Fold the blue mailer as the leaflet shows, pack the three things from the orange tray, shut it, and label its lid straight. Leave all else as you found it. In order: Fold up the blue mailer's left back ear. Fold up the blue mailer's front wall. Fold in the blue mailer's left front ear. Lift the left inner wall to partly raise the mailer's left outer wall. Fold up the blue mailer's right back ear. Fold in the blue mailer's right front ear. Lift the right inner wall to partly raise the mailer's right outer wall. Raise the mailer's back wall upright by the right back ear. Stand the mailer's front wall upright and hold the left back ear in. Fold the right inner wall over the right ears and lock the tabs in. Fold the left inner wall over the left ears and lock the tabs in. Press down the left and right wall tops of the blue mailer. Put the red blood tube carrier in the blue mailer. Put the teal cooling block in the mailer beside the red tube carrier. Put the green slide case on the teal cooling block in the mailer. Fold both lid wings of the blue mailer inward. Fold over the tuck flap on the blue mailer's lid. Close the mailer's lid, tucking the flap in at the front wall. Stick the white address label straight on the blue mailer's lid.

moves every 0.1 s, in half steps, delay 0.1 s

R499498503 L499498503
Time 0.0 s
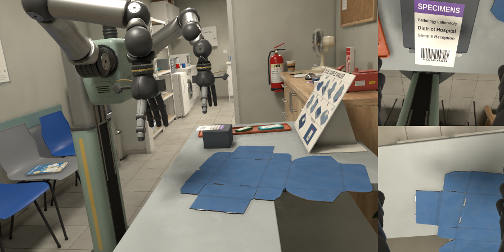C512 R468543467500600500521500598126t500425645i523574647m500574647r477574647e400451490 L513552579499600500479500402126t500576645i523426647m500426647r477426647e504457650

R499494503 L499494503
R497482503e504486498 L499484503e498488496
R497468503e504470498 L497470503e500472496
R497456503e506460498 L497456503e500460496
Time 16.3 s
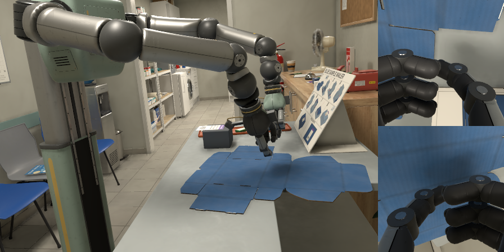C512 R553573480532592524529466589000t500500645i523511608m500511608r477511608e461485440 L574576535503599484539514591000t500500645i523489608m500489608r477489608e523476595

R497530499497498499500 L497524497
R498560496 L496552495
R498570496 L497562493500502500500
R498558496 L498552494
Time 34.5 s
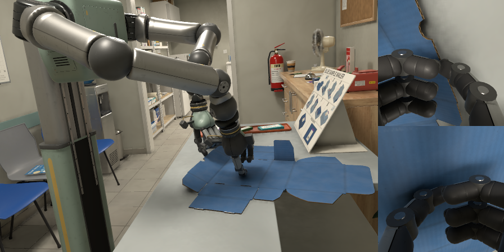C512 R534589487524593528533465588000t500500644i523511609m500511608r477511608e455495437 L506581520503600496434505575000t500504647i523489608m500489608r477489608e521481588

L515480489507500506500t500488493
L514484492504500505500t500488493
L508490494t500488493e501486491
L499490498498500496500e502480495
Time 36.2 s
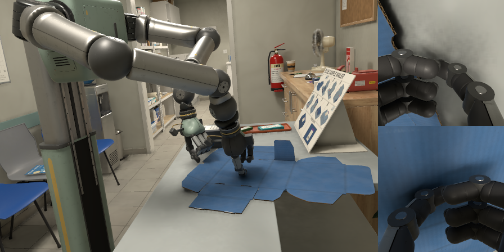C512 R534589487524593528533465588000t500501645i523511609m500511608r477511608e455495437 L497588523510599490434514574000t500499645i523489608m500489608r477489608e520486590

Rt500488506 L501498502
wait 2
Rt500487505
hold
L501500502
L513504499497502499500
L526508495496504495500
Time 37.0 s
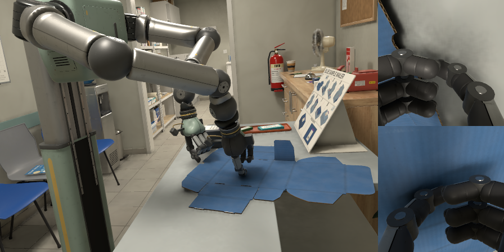C512 R534589487524593528533465588000t500500644i523511609m500511608r477511608e455495437 L498588523510599489435514574000t500499645i523489608m500489608r477489608e520485591

L534508494492504491500
L535504492486504488500
L526490494485502489500
Rt500488506 L514476496487500490500
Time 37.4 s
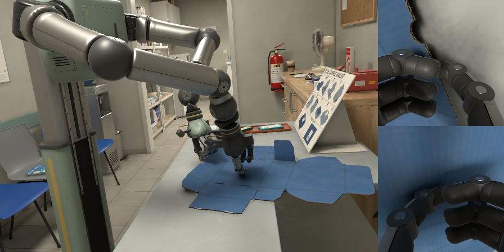C512 R534589487524593528533465588000t500500644i523511609m500511608r477511608e455495437 L506590522516597482438524575000t500500645i523489608m500489608r477489608e521486595

L509472496486500488500e504486524
L509476496483500485500
L511476495476500480500
L513476495470502476500t500497498
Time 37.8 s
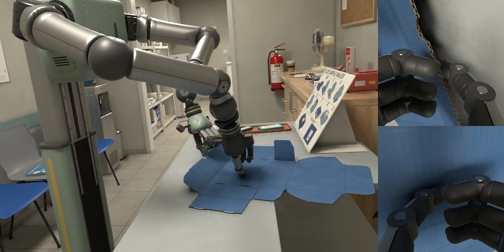C512 R534589487524593528533465588000t500501644i523511609m500511608r477511608e455495437 L508584520525592470441539571000t500503646i523489608m500489608r477489608e521484601

L521476493470502476500
L527476491470500476500t500494497
L534478488477498481500t500493496e496494532
L541482483486500488500t500492496
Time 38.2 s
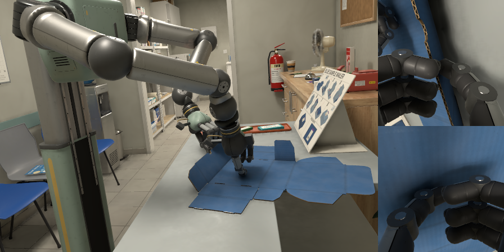C512 R534589487524593528533465588000t500500645i523511609m500511608r477511608e455495437 L513580518540578452450562560000t500504647i523489608m500489608r477489608e519486615

L547486473497500497500t500491495
L551494472508500508500t500491495
L557502470514500512500t500491495e512482456
L554510473516500513500t500492496
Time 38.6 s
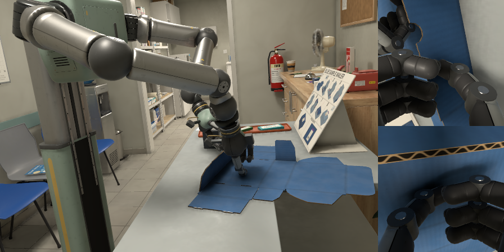C512 R534589487524593528533465588000t500500645i523511609m500511608r477511608e455495437 L523578514539579453450561561000t500501645i523489608m500489608r477489608e520484614

L539512479
L513510495507502506500t500496498
L477492516512514508500t500497499
Ri500500499 L450478536519528514500t500499500e506464508
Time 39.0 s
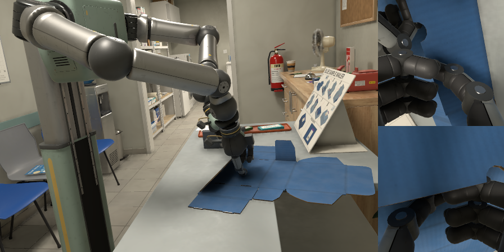C512 R534589487524593528533465588000t500501644i523511609m500511608r477511608e455495437 L528580511533585458448553566000t500494641i523489608m500489608r477489608e521482607

L441486555526540515500t500501501e506458515
Rt500487506 L447500564528546514500t500502502e504464514
L470504543517530510500t500503503
L488502518t500506504
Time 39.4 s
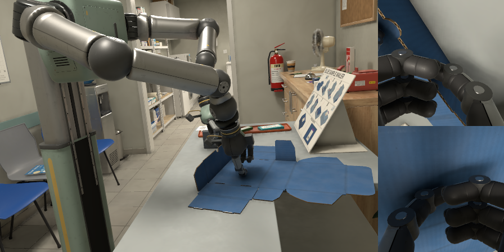C512 R534589487524593528533465588000t500501644i523511608m500511608r477511608e455495437 L517578523515593466466537586000t500494642i523489608m500489608r477489608e522475610

Rt500486506 L495502504503502503500
hold
hold
hold
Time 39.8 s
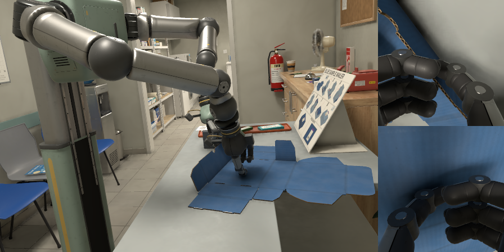C512 R534589487524593528533465588000t500501644i523511608m500511608r477511608e455495437 L516578524512594468467535588000t500499645i523489608m500489608r477489608e522474611

Lt500501500
L497500499
hold
hold
Rt500486506
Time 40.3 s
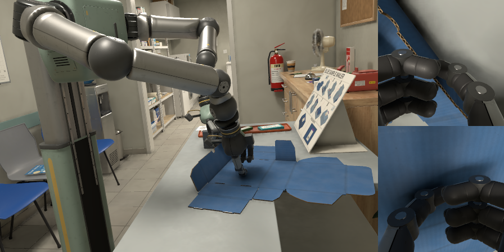C512 R534589487524593528533465588000t500501644i523511608m500511608r477511608e455495437 L516578523512594468467534588000t500500645i523489608m500489608r477489608e522474611

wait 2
R491514499499506503500 L507502523504524494500
R491514499499510503500 L516506548507548486500
Rt500485506 L520508559507558486500
L522508558507558486500e493476540
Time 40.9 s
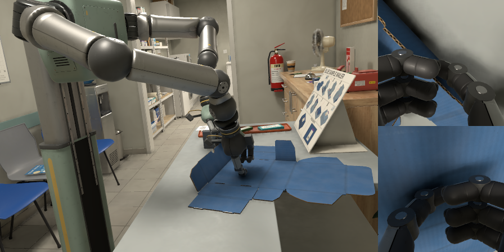C512 R534589487524593527537465586000t500501644i523511608m500511608r477511608e455495437 L518579528511594468484533593000t500500645i523489608m500489608r477489608e522472615

L521508556509558485500
R491514499 L522506552509556485500e490492539
L533502538509550492500e492502523
L545496518513540499500e503494492
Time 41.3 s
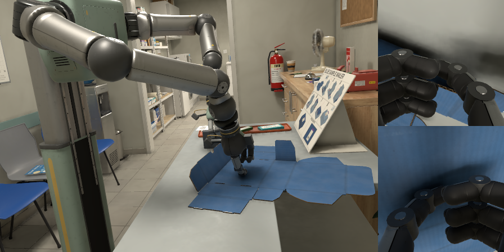C512 R534589487525593527537465586000t500501644i523511608m500511608r477511608e454495437 L523581540508595469529527592000t500500645i523489608m500489608r477489608e520469624

L552488493512522503500e513488458
L553486471509506507500e515486444
L549488456506500504500
Rt500486506 L535492448503500501500
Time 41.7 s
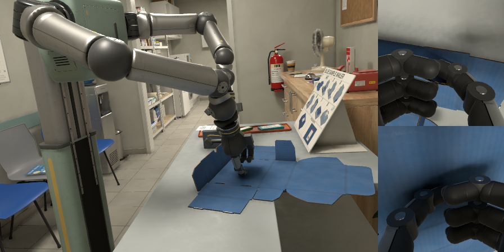C512 R534589487525593527537465586000t500500644i523511608m500511608r477511608e454495437 L534579540501597475545522586000t500500645i523489608m500489608r477489608e521466618

L520492444498500501500
L503496445493500503500
L484498446489500505500
L470498454489502505500
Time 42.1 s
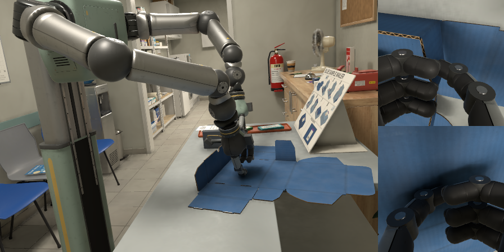C512 R534589487525593527537465586000t500500644i523511608m500511608r477511608e454495437 L538578529499597474545524586000t500501645i523489608m500489608r477489608e523468608

L457498466487502505500
L450500480487500505500t500499499e498508512
L451502492489500505500e497510519
L458504498491502504500t500498499e497514514
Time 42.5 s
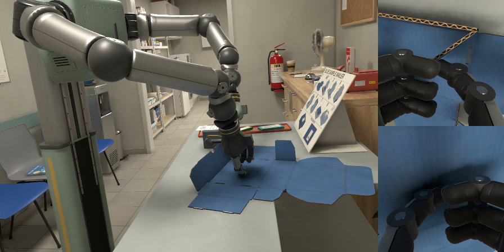C512 R534589487525593527537465586000t500500644i523511608m500511608r477511608e454495437 L530578521494594466544533583000t500501645i523489608m500489608r477489608e523470608

L466506501
L477504503500500500500
L515492505511498495500t500499500
L550480509520498491500
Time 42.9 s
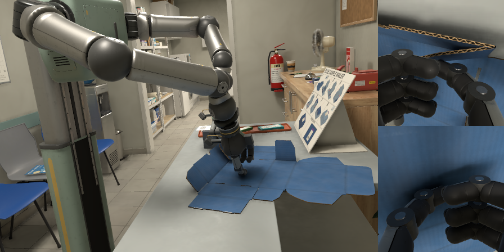C512 R534589487525593527537465586000t500500644i523511608m500511608r477511608e454495437 L523579521493592462545537582000t500499645i523489608m500489608r477489608e522472611

L560478524517498493500
L553484543t500501500
L539486562502500499500
L521488565e493484546
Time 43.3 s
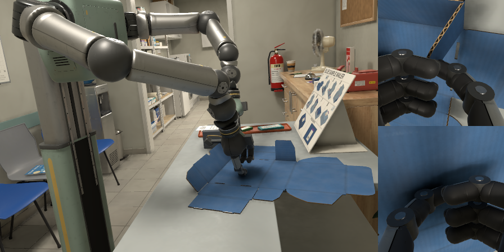C512 R534589487525593527537465586000t500501644i523511608m500511608r477511608e454495437 L534576526497596472545526586000t500499645i523489608m500489608r477489608e523467610

L508494540
L503498512
hold
L497500499
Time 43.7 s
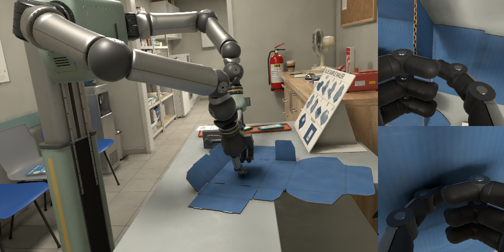C512 R534589487525593527537465586000t500500644i523511608m500511608r477511608e454495437 L538574535498596472545526585000t500500645i523489608m500489608r477489608e522465617

hold
L502500506501500497500
L531502532504500494500
L561504563508498492500
